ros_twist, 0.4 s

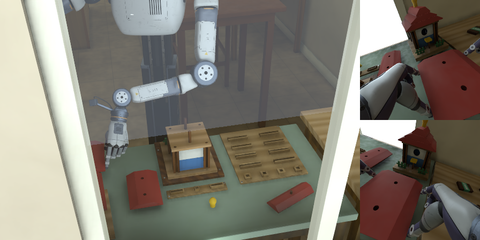R 552 -310 39, -9 36 -93, 98 20 -2, 67, tips 15 -9 124, 21 103 125, 6 43 74, -10 40 66, -21 39 59. L 508 -133 37, 9 -36 -93, -96 -28 1, 65, tips 14 8 124, 20 -99 126, 6 -43 74, -10 -40 66, -22 -39 60. Base. Camera 1729 257 1066, -81 -8 -57, -6 100 -4

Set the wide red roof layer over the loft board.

right_twist: {linear: {x: -0.002, y: 0.010, z: 0.033}, angular: {x: 0.00, y: 0.00, z: 0.00}}
right_gripper: {position: 0.068}
right_thumb: {thumb_x: 0.000, thumb_y: 0.000, thumb_z: 0.000}
right_index: {index_x: 0.000, index_y: 0.000, index_z: 0.000}
right_middle: {middle_x: 0.000, middle_y: 0.000, middle_z: 0.000}
right_ring: {ring_x: 0.000, ring_y: 0.000, ring_z: 0.000}
right_little: {little_x: 0.000, little_y: 0.000, little_z: 0.000}
left_twist: {linear: {x: -0.001, y: 0.010, z: 0.032}, angular: {x: 0.00, y: 0.00, z: 0.00}}
left_gripper: {position: 0.063}
left_thumb: {thumb_x: 0.000, thumb_y: 0.000, thumb_z: 0.000}
left_index: {index_x: 0.000, index_y: 0.000, index_z: 0.000}
left_middle: {middle_x: 0.000, middle_y: 0.000, middle_z: 0.000}
left_ring: {ring_x: 0.000, ring_y: 0.000, ring_z: 0.000}
left_little: {little_x: 0.000, little_y: 0.000, little_z: 0.000}
cmd_vel: {linear: {x: 0.000, y: 0.000}, angular: {z: 0.000}}
